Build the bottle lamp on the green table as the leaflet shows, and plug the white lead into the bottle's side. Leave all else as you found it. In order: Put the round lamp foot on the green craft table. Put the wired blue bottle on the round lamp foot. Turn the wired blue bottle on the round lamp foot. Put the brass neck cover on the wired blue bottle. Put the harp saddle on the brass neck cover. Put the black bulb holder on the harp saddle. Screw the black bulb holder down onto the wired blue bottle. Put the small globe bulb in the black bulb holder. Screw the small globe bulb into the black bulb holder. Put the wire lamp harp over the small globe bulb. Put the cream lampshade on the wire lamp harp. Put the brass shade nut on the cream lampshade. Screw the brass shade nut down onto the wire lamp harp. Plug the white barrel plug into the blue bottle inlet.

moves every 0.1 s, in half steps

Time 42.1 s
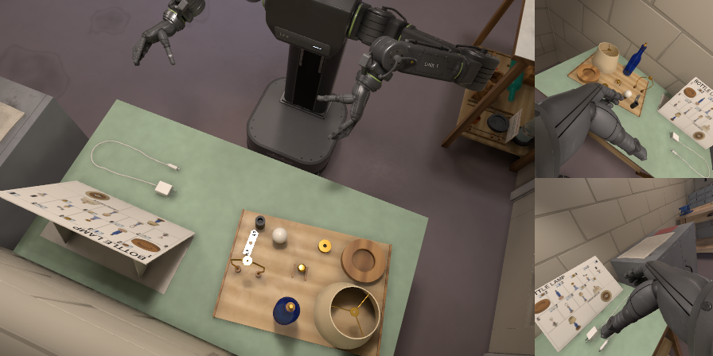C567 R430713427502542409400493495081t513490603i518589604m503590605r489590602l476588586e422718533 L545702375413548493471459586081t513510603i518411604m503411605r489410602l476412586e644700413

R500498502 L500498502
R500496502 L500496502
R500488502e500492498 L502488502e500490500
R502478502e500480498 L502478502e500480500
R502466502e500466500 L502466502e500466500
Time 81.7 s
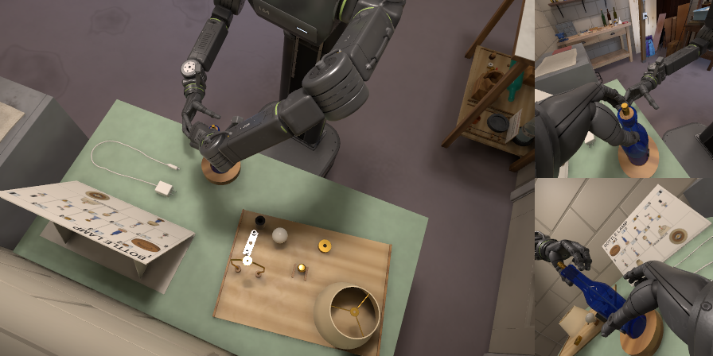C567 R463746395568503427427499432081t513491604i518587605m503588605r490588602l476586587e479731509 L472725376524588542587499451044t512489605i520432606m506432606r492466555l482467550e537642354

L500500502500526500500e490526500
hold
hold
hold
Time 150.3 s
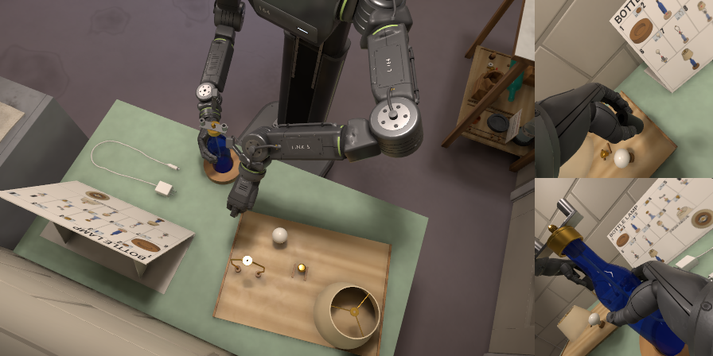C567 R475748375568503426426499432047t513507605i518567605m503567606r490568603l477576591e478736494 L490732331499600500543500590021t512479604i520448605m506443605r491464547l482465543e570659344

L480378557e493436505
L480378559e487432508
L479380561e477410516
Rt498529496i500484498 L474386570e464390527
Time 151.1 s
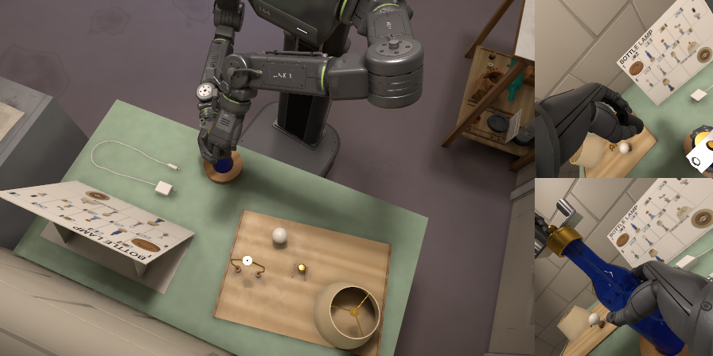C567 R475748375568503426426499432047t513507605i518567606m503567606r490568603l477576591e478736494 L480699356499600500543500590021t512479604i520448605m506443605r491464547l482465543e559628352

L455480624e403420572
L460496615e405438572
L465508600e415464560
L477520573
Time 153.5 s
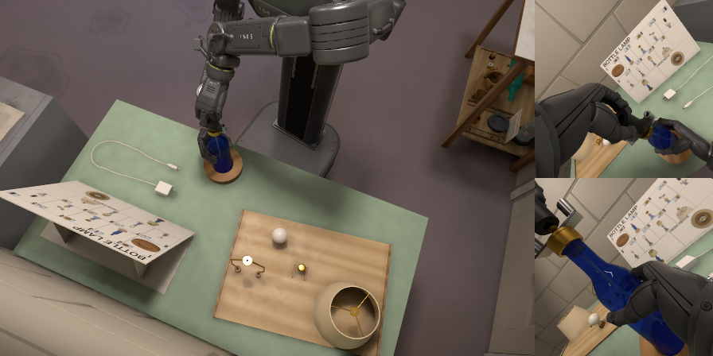C567 R475748375568503426426499432047t513507605i518567606m504567606r490568603l477576591e478736494 L472705378499600499543501590022t512480604i520447605m505443605r491464547l482465543e536619365

L500510502
L500512502
L502512502
L502512502
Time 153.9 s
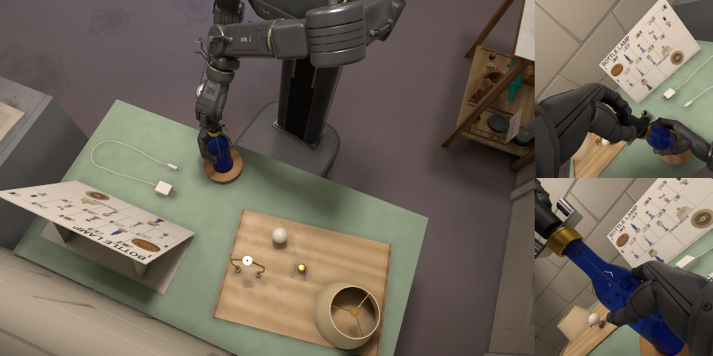C567 R475748375568503426426499432047t513507605i518567606m504567606r490568603l477576591e478736494 L472707378499600499543501590022t512480604i520448605m505443605r491464547l482465543e535621365

L502510502
L500510502
L500498502t502484496
Lt502483495
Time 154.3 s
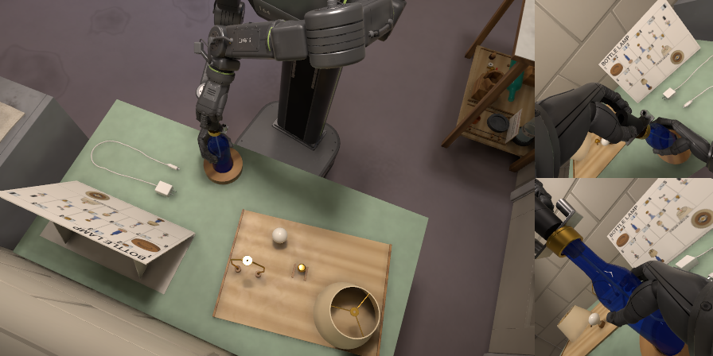C567 R475748375568503426426499432047t513507605i518567606m504567606r490568603l477576591e478736494 L472707378499600499543501590022t512480604i520448605m505443605r491464547l482465543e534621365

hold
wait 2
R502498502
L502500502500504500500t501485497m500507498
L502500502500530500500
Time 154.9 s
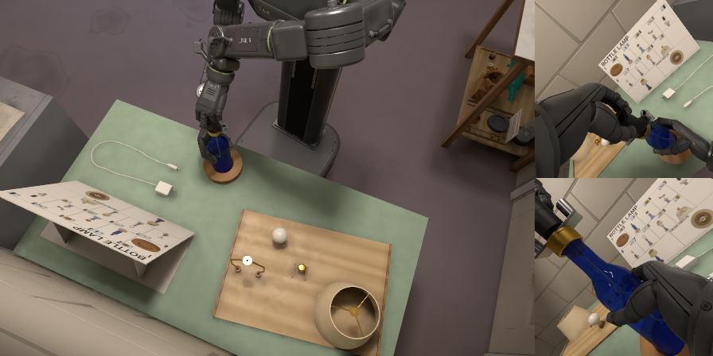C567 R475748375568503426426499432047t513507605i518567606m504567606r490568603l477576591e478736494 L471707378499600499544501590022t512480604i520448605m505443605r491464547l482465543e535621365

L502500502502562500500t501486497e551522458
L503500504502594500500t502484496
L505500503502616500500t502482495i498508497m500508497
L507500503502630500500t502480494i498509497m500509497
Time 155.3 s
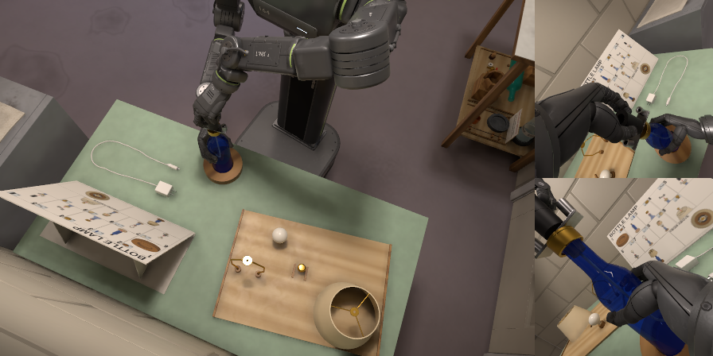C567 R475748375568503426426500432047t513507605i518567606m503567606r490568603l477576591e478736494 L472707378501600501584499555022t513480605i520448605m505443605r491464547l482465543e545624358

L507500503504634499500e570496481
L505500503504622499500t501480494
L500498502502604502500e527504491
L496498499503592504500e535568459
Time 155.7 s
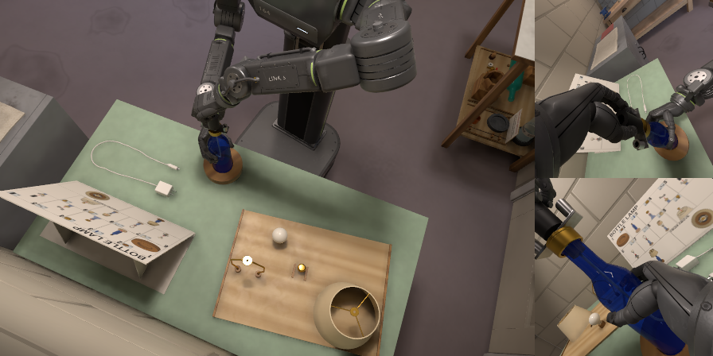C567 R476748375568503426426499432047t512507605i518567606m503567606r490568603l477576591e478736494 L473707379504600501600496497021t513480604i520448605m505443605r491464547l482465543e554623356

L496500499503596504500e540642432
L504500497504610501500
L508500499506624501500
L508500499508634499500
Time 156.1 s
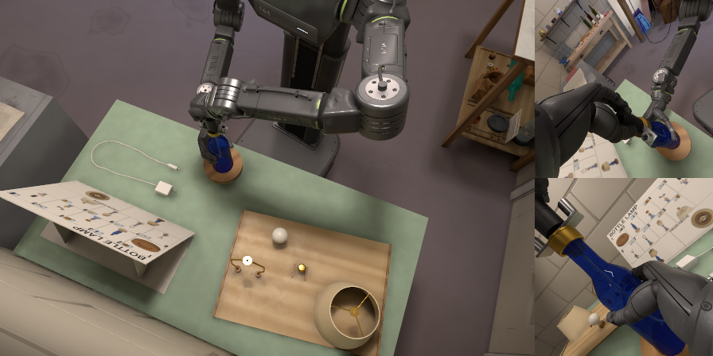C567 R475748374568504426426500432047t513507605i518567606m503567606r490568603l477576591e477736494 L473707378504600499575497434022t513480604i520448605m505443605r491464547l482465543e558645347

L505500503508638499500e426580505
L501500504508638499500e402536522
Re502502498 L501500504508630499500e395494535
L501500504506616499500t499482495i499509497m500508497e390438553
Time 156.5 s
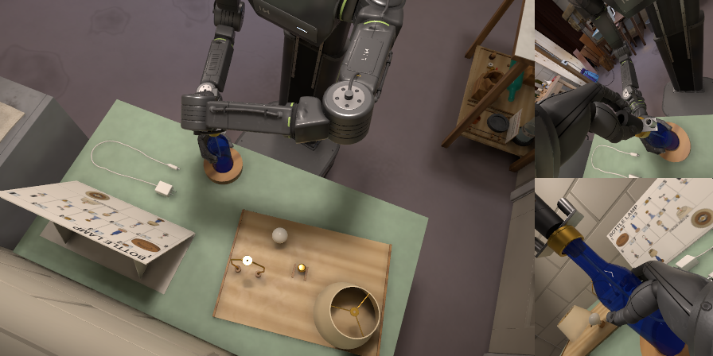C567 R475748375568503426426500432047t513507605i518567606m503567606r490568603l477576591e478735494 L473707378505600500518499402022t513480604i520448605m505443605r491464547l482465543e545653348

L500500502504584499500t500492498i499504499m500504499e410420555
L500500500502548500500t500501500i500499500m500499500
L500500500500522500500e470462526
L502500500t500501500i500498500m500498500
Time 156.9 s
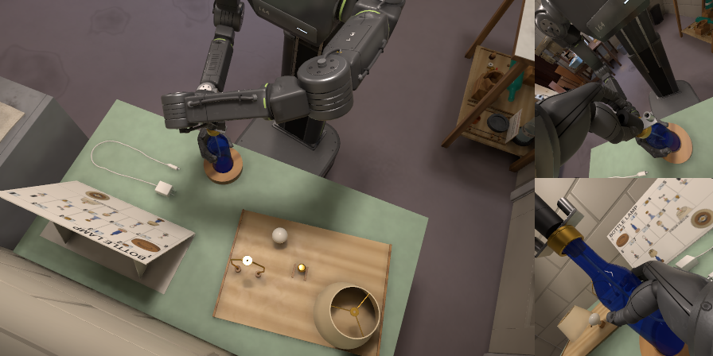C567 R475748375568503426426500432047t513507605i518567606m503567606r490568603l477576591e478736494 L473707378505600500480501402025t514482605i520446605m505442605r491464547l482465543e534643355

Lt499502500i500498500m500498500
Rt497530496l501500500 Lt499504500i500496500m500496500
Lt499508500i500487500m500492500r500502502l500500501
Lt499505500i500489500m500494500r500501503l500501505
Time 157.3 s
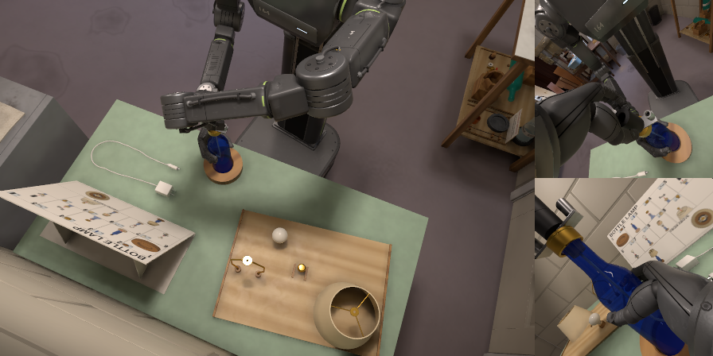C567 R475748375568503426426500432047t512507605i518567606m503567606r490568603l477577591e478736494 L473707378505600499480500402038t513487605i520437606m505436605r491465548l482465544e533642356

L502498502t500502500i500493500r500502506l500501504
L502498502498492500500l500501502
L500498500492462503500r500500502l500500501e533500482
L496500501487428504500r500500502l501500501e560494473
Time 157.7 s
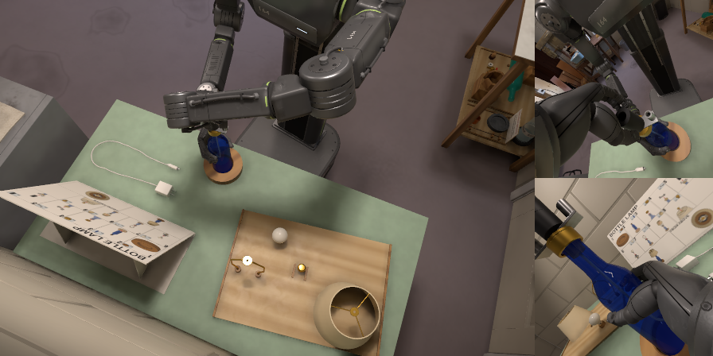C567 R475748375568503426426500432047t512507605i518567606m503567606r490568603l477577591e478736494 L473707378504600497491498400041t513488605i520433606m505434605r491466553l481466547e535641355

L498500500480394504500e581494465
L498498502478372500500l500500501
L499496504477360496500r500500502l500500501
L497496507480356493500l500500501
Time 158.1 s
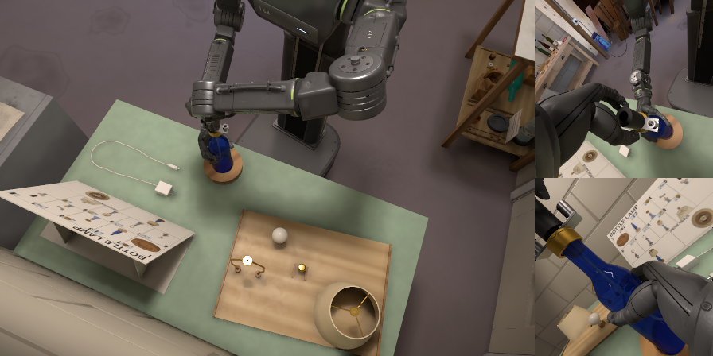C567 R476748374568503426426500432047t512507605i518567606m503567606r490568603l477577591e478736494 L473708377511599488558484420041t513488605i520433606m505434605r492466555l482466549e546636352

L497496507484354491500e497382560
L497496505487354486500l500500501e475390574
Rt499529496r500493498 L496496501491354483500e464416570
L498498498495354483500e463452552
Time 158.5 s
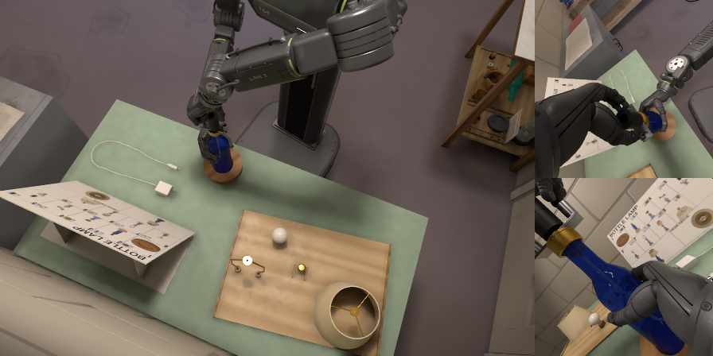C567 R475748375568503426426499432047t512507605i518567606m503567606r489569602l477577591e478736494 L472707378527596497596473490041t513488605i520433606m505434605r492466556l482467550e544618362

Rt500529496l499500500 L497498496499352482500e469492520
L497500494501352484500l501501500e477530488
L499498494503350485500e487564462
L501500494506350489500e489570461
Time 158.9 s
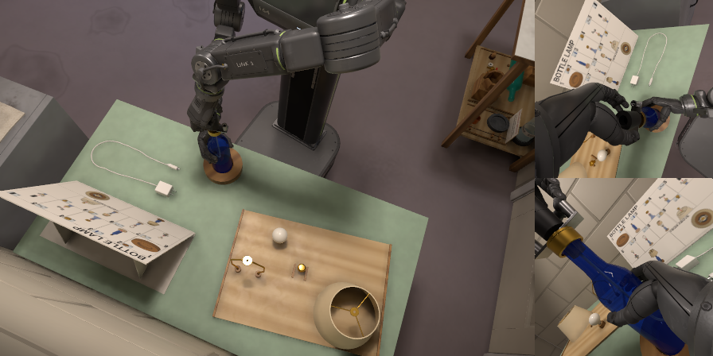C567 R475748375568503426426500432047t512508605i518567606m503567606r489569602l477577591e478736494 L472707378529593523568463563041t513488605i520433606m505434605r492466556l482467550e540620362

L505498493509350492500
R500500502 L507500495508352497500
L508498501504354499500e477492516
L509498503500356500500t500496500i500504500m500503500e474484523
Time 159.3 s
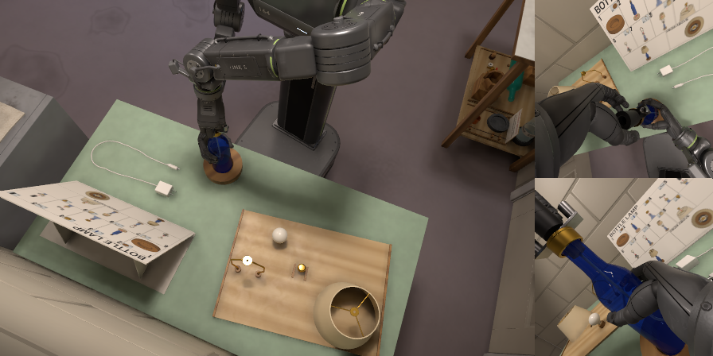C567 R475748375568503426426499432047t512508605i518567606m503567606r489569602l477577591e478736494 L472707377501591541498459591041t513488605i520434606m505434605r492466556l482467550e538625361

L509498503498368500500t500495500i500505500m500505500e476482525
L509500503498390500500t500495500i500506500e479488520
L505500503498428500500t500495500i500506500m500502500
Lt500496500i500506500m500499500
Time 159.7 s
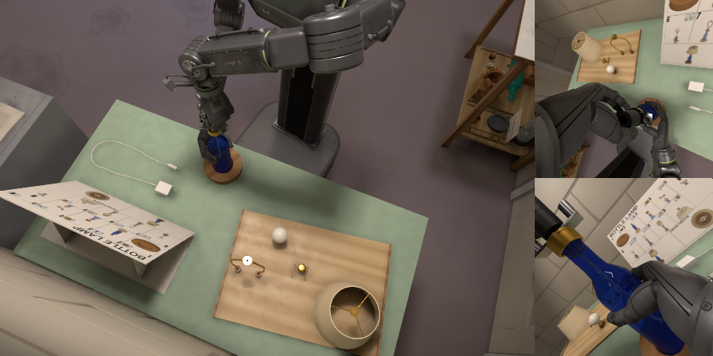C567 R475748375568503426426499432047t512507605i518567606m503567606r489569602l477577591e478736494 L472707377479591535450460577031t513483605i520439606m505438605r492466556l482467550e534623364

Lt500496500i500502500
L502500502500506500500t500496499i499504499m500503499
L500500500502536500500t501489497i499507498m500507498r500500498l500499499
L498500500502570500500t501487496i498509497m500508498l500500498
